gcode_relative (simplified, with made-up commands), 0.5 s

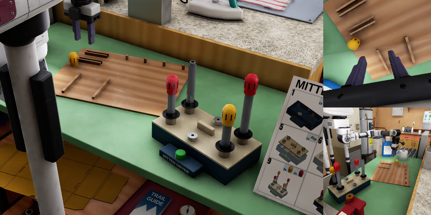R 721 176 134, -1 -1 -100, -7 -100 1, 46. Base. Camera -363 -627 768, 75 36 -56, 45 -90 2

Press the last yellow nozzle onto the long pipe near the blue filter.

G91 G1 X18.0 Y59.4 Z-34.5 A0.1 B0.0 C0.0 S45.7
